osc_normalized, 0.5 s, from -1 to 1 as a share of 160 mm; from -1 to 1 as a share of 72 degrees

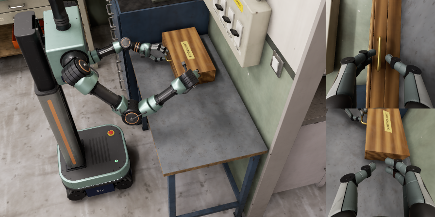R 609 -181 961, 25 70 -67, 94 -1 34, 20, tips 0 -19 146, 12 18 146, -12 18 147. L 549 114 869, 85 -49 -19, -22 0 -98, 25, tips 0 19 145, 12 -18 147, -12 -28 149. Base. Camera 192 -1444 2267, 14 63 -76, 97 -24 -3

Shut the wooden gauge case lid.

[-0.001, 0.001, 0.001, 0.000, 0.000, 0.000, 0.69, 0.000, 0.000, 0.000, 0.000, 0.000, 0.000, 0.000, 0.000, 0.000, -0.334, 0.197, 0.295, 0.000, 0.000, 0.000, 0.53, 0.000, 0.000, -0.006, 0.000, 0.000, 0.000, 0.000, -0.078, 0.022, 0.000, 0.000, 0.000]
